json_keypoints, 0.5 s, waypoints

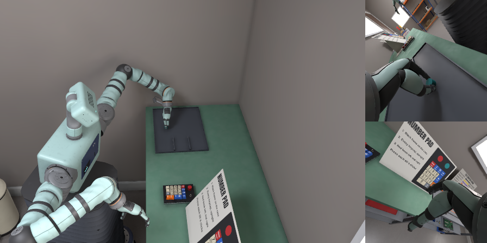R 420 -281 224, 0 0 -100, 100 0 0, 81, tips 13 -10 103, 18 89 104, 3 90 105. L 341 514 24, 2 -6 -100, -29 95 -6, 8, tips 13 -24 105, 13 -51 106, 6 -36 58. Camera 722 -985 1331, -14 76 -63, 98 21 3
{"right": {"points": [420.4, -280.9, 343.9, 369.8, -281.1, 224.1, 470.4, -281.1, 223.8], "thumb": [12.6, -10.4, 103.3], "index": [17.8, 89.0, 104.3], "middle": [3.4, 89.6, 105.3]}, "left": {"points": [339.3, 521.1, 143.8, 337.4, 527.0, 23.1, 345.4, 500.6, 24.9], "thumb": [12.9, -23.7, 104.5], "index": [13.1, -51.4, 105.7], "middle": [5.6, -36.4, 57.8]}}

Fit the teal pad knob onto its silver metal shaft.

{"right": {"points": [420.2, -281.1, 344.0, 369.6, -281.1, 224.2, 470.2, -281.2, 223.9], "thumb": [12.6, -10.3, 103.3]}, "left": {"points": [348.2, 502.8, 164.2, 347.4, 505.2, 43.8, 353.3, 486.1, 45.1], "thumb": [13.7, -32.6, 102.6], "index": [14.4, -42.8, 103.2], "middle": [5.6, -36.4, 54.0]}}
